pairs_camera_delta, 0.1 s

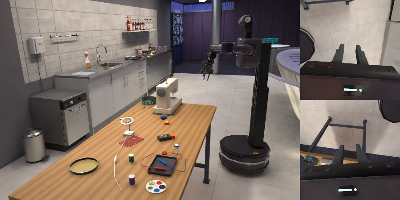R 618 -230 2672, -26 96 -8, 94 24 -22, 30. L 519 -259 2409, -38 81 45, -74 -56 38, 30. Base. Camera 1531, -3 -96 -29

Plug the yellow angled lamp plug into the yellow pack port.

R: position x=+0 y=+0 z=+0 rotation rx=+0.1 ry=+0.0 rz=+0.0 | L: position x=+0 y=+0 z=+0 rotation rx=-0.1 ry=+0.0 rz=+0.0 | base forward=+27 left=-16 turn_left=+1.4
